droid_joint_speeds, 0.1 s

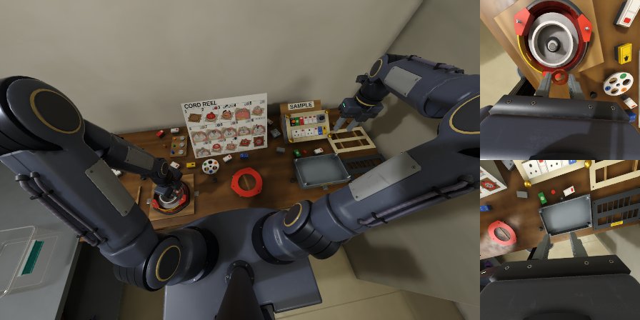R joints 41 11 13 89 -21 72 -13, 381 -469 1117, 0 0 -100, -17 -98 0, 40. L joints -18 32 -27 134 -21 16 74, 317 223 905, 0 -1 -100, 87 -50 0, 33. Torso joints 590. Base. Camera 38 -12 1587, 49 -8 -87, -16 -99 0

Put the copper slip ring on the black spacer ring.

[0.00, 0.00, 0.00, -0.02, 0.00, 0.02, -0.01, 0.64, 0.74, -0.10, 0.25, -0.17, -0.32, 0.08, -0.24, 0.76, -0.006, 0.000, 0.000, 0.00]
